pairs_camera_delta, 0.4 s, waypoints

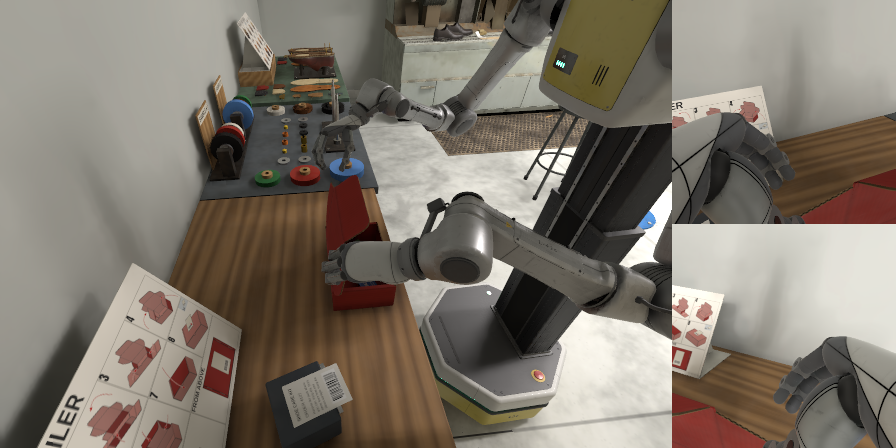R -9 -164 913, -9 98 17, -98 -6 -19, 36, tips 14 24 134, 25 77 135, 7 77 135, -11 77 131. L 29 83 626, -20 33 92, 98 7 19, 35, tips 14 -25 134, 25 -76 135, 6 -77 135, -12 -77 131. Base. Camera 715, -2 -76 -65

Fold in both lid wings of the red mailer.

R: position x=+0 y=+26 z=+4 rotation rx=+0.0 ry=+0.1 rz=-0.1 grip=-9 thumb thumb_x=+1 thumb_y=+5 thumb_z=+0 index index_x=+0 index_y=-4 index_z=+0 middle middle_x=+0 middle_y=-6 middle_z=+0 ring ring_x=+0 ring_y=-4 ring_z=+0 | L: position x=-5 y=+8 z=+23 rotation rx=+0.1 ry=+0.1 rz=-0.1 grip=-8 thumb thumb_x=+1 thumb_y=-4 thumb_z=+0 index index_x=+0 index_y=+5 index_z=+0 middle middle_x=+0 middle_y=+5 middle_z=+0 ring ring_x=+0 ring_y=+6 ring_z=+0 | base forward=+0 left=+0 turn_left=+0.0
